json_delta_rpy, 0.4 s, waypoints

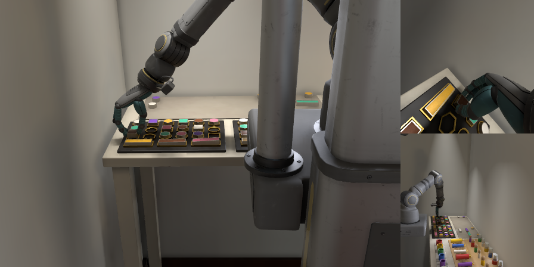R 263 459 29, 0 0 -100, -10 100 0, 19, tips 13 23 104, 18 54 105, 3 54 105. Base. Camera -618 224 430, 91 7 -42, 7 -100 -2

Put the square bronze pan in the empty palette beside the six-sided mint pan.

{"arm": {"position": {"x": -0.2, "y": 0.7, "z": -4.0}, "rotation": {"roll": 0.0, "pitch": 0.0, "yaw": 0.2}, "grip": 0.30, "thumb": {"thumb_x": -0.1, "thumb_y": -3.4, "thumb_z": 0.3}, "index": {"index_x": 0.2, "index_y": 3.2, "index_z": 0.2}, "middle": {"middle_x": -0.2, "middle_y": 3.2, "middle_z": 0.2}}, "base": {"forward": -0.1, "left": 0.1, "turn_left": 0.0}}
